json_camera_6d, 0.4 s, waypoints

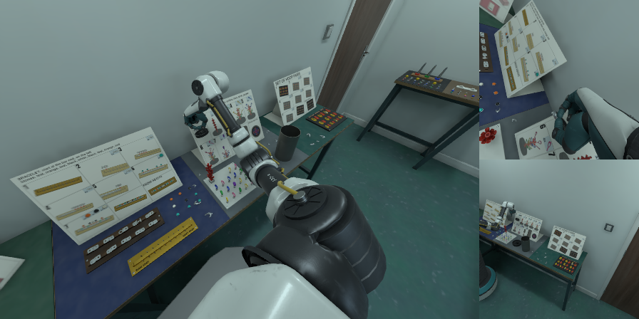R -182 -131 694, 1 67 74, -98 -13 14, 0, tips 18 38 107, 19 53 108, 6 44 66, -10 42 59, -22 41 53. Base. Head -48 47. Camera 664, 1 -68 -74
{"arm": {"position": [-0.182, -0.131, 0.694], "rotation": [-0.193, 0.728, -0.658, -0.981, -0.133, 0.141], "gripper": 0.000, "thumb": [0.018, 0.038, 0.107], "index": [0.019, 0.053, 0.108], "middle": [0.006, 0.044, 0.066], "ring": [-0.010, 0.042, 0.059], "little": [-0.022, 0.041, 0.053]}, "base": [0.000, 0.000, 0.000], "head": [-0.846, 0.819]}

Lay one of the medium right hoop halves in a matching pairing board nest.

{"arm": {"position": [-0.078, -0.128, 0.720], "rotation": [0.053, 0.734, -0.677, -0.999, 0.043, -0.032], "gripper": 0.000, "thumb": [0.018, 0.042, 0.105], "index": [0.019, 0.050, 0.106], "middle": [0.006, 0.044, 0.067], "ring": [-0.011, 0.042, 0.059], "little": [-0.021, 0.040, 0.054]}, "base": [0.000, 0.000, 0.000], "head": [-0.845, 0.819]}
